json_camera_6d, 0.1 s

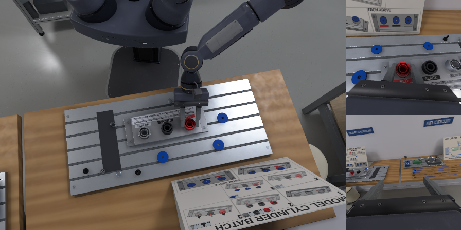R -669 -372 734, 20 98 -1, -98 20 -9, 110. L 59 27 875, 0 89 45, -100 2 -5, 39. Base. Camera 876, 4 -32 -95
{"right": {"position": [-0.669, -0.372, 0.734], "rotation": [0.087, -0.029, -0.996, -0.976, 0.200, -0.091], "gripper": 0.110}, "left": {"position": [0.059, 0.027, 0.875], "rotation": [0.055, 0.453, -0.890, -0.998, 0.024, -0.050], "gripper": 0.039}, "base": [0.000, 0.000, 0.000]}

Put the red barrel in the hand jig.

{"right": {"position": [-0.669, -0.372, 0.734], "rotation": [0.087, -0.029, -0.996, -0.976, 0.199, -0.091], "gripper": 0.110}, "left": {"position": [0.060, 0.027, 0.878], "rotation": [-0.083, 0.452, -0.888, -0.987, -0.157, 0.012], "gripper": 0.000}, "base": [0.000, 0.000, 0.000]}
